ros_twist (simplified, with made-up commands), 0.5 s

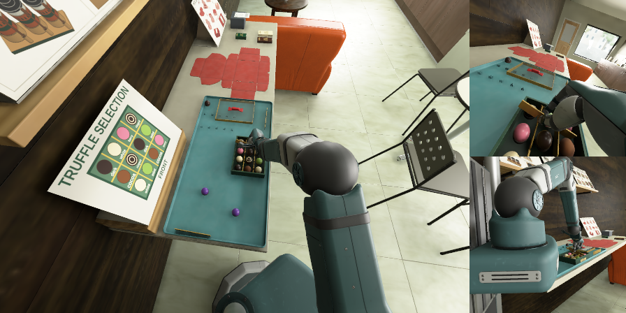R 336 631 55, -18 37 -91, 78 62 10, 0, tips 15 41 124, 16 54 125, 7 44 73. Base. Head 55 58. Camera -20 230 797, 30 43 -85, 82 -57 0

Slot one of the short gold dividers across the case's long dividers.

twist: {linear: {x: 0.000, y: 0.000, z: 0.018}, angular: {x: 0.00, y: 0.00, z: 0.00}}
gripper: {position: 0.000}
thumb: {thumb_x: 0.000, thumb_y: 0.006, thumb_z: -0.001}
index: {index_x: 0.001, index_y: -0.006, index_z: -0.002}
middle: {middle_x: 0.000, middle_y: 0.000, middle_z: -0.009}
cmd_vel: {linear: {x: 0.000, y: 0.000}, angular: {z: 0.000}}
head: {pan: 0.00, tilt: 0.00}
